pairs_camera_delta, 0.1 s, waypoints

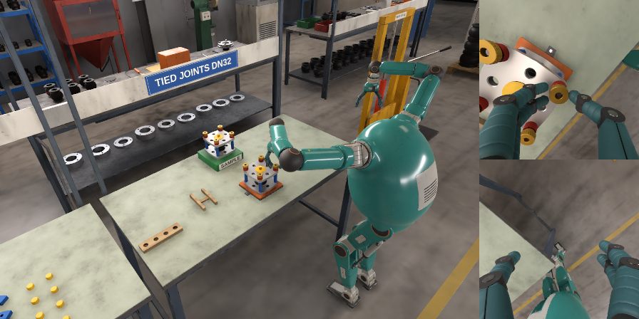R 793 -340 1984, 5 82 57, 100 -3 -6, 121, tips 0 -70 145, 12 68 146, -12 68 147. L 185 30 1644, 4 82 58, 94 16 -31, 30, tips 0 23 145, 12 -24 147, -12 -23 147. Base. Camera 1111, -5 -82 -57

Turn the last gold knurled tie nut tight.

R: rotation rx=-0.2 ry=-0.5 rz=-0.6 grip=-1 thumb thumb_x=+0 thumb_y=-1 thumb_z=+0 index index_x=+0 index_y=+0 index_z=+0 middle middle_x=+0 middle_y=+0 middle_z=+0 | L: position x=+1 y=+0 z=+1 rotation rx=-2.4 ry=-43.6 rz=-31.1 grip=+2 thumb thumb_x=+0 thumb_y=+2 thumb_z=+0 index index_x=+0 index_y=-1 index_z=+0 | base forward=+0 left=+0 turn_left=+0.0
